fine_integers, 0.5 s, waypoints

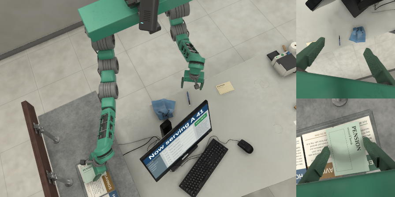R 587 -594 533, 0 -53 -85, -100 -1 0, 87. L 366 141 519, 2 -9 -100, -54 -84 7, 104. Base. Camera 1012 -277 1963, -43 9 -90, 41 91 -11
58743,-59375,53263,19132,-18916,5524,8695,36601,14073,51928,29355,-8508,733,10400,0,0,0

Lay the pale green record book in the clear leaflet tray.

58736,-59453,52105,19136,-18910,5532,8128,36608,14066,51933,29354,-8507,735,10400,1,2,0
